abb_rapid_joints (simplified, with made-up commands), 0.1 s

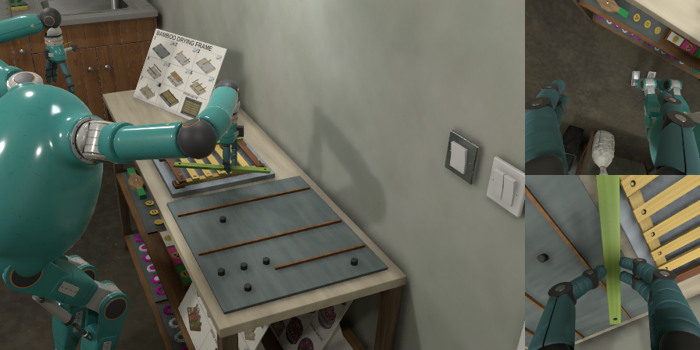R joints 85 108 -47 122 108 -86 0, 411 -361 106, 3 3 -100, 76 65 4, 16, tips 0 -16 145, 12 16 146, -12 16 146. L joints 124 130 -69 132 -60 103 -56, 291 404 190, 0 0 -100, 0 -100 0, 126, tips 0 75 145, 12 -74 147, -12 -74 147. Torso joints 357. Base. Camera -638 -1576 958, 61 63 -48, 72 -70 0
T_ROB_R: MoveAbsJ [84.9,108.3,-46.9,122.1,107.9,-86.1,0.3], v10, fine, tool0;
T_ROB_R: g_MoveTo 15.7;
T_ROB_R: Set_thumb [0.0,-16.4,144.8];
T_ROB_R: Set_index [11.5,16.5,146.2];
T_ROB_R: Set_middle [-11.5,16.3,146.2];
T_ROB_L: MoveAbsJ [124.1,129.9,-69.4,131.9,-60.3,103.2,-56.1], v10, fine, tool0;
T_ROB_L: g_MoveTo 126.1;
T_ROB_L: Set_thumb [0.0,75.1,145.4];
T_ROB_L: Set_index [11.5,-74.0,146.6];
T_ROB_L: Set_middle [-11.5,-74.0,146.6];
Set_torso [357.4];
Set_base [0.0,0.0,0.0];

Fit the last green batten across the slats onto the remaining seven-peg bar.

T_ROB_R: MoveAbsJ [86.9,100.5,-45.4,119.9,105.4,-90.7,-4.8], v400, fine, tool0;
T_ROB_R: g_MoveTo 1.0;
T_ROB_R: Set_thumb [0.0,10.7,130.5];
T_ROB_R: Set_index [11.5,-2.7,137.8];
T_ROB_R: Set_middle [-11.5,-5.1,137.1];
Set_base [0.1,0.2,0.0];
